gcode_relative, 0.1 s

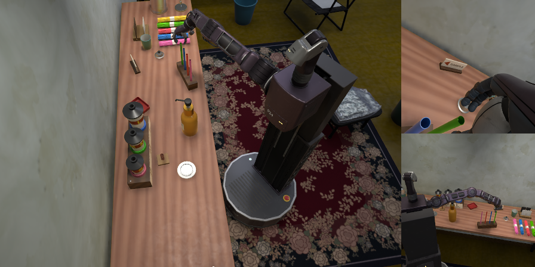R 87 -774 1030, 0 0 -100, 62 -78 0, 36, tips 13 15 105, 20 63 105, 6 63 105, -9 34 56, -18 33 50. Base. Camera 773 364 2160, -31 -42 -85, -80 59 -1

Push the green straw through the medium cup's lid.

G91 G1 X-0.1 Y-0.7 Z-6.4 A0.0 B0.0 C0.0 S27.0
M100 (index) 0.0 -1.3 0.0
M100 (middle) 0.0 -2.4 0.0
